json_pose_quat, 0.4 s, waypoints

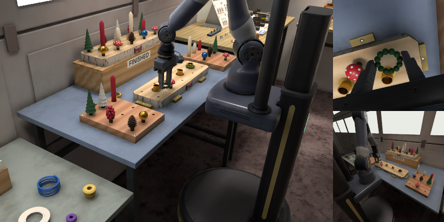R 347 178 94, 0 0 -100, 2 100 0, 49. Base. Camera -281 1282 680, 42 -76 -49, -86 -50 4
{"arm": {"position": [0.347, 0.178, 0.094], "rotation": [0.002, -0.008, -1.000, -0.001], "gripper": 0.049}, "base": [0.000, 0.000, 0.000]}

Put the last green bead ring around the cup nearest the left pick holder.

{"arm": {"position": [0.401, 0.158, 0.090], "rotation": [0.000, -0.007, -1.000, -0.001], "gripper": 0.039}}
